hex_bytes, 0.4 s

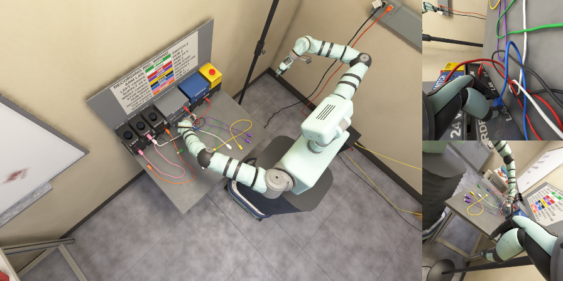R 471 1067 820, 0 100 0, -84 0 -54, 13, tips 12 21 105, 13 57 105, 5 36 62. L -70 1262 613, -38 82 43, -73 2 -68, 5, tips 13 -26 104, 15 -50 106, 5 -38 52. Base. Camera 1304, 5 94 34, 100 -6 0

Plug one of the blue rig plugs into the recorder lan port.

800800800800800800D6C8008008008008008008008008007E37FA816800800800FFF8007DD7EE80881B7EE800800800800800800
